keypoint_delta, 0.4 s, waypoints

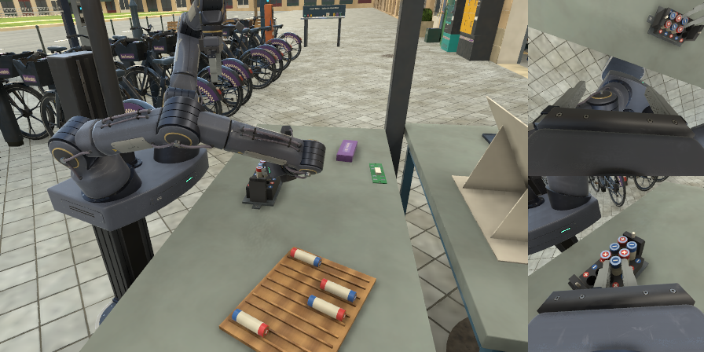R -1 451 925, -45 50 74, 85 0 52, 19. L -165 206 1158, 0 100 -1, 0 -1 -100, 110. Base. Camera 529, -2 45 89, 100 4 0

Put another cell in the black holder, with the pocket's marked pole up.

R499500500488500492513500508 L500500500 B500500500
